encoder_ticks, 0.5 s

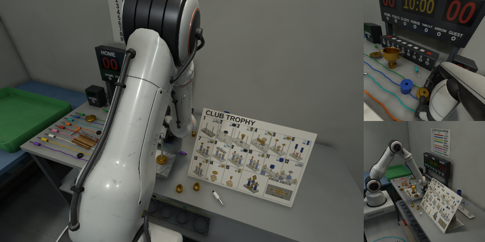R joints 1 33 122 108 31 -122, 619 126 5, -3 37 -93, 99 16 3, 13, tips 26 41 153, 25 90 156, 9 62 105, -14 57 93, -30 55 84. Torso joints 574. Base. Camera 17 -106 634, 77 16 -62, 27 -96 8
2064,2424,3431,3275,2404,663,13,26,41,153,25,90,156,9,62,105,-14,57,93,-30,55,84,574,0,0,2048

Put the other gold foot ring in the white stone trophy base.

2065,2410,3436,3260,2400,680,8,25,45,154,25,87,155,9,62,97,-14,57,87,-29,57,79,573,0,0,2048
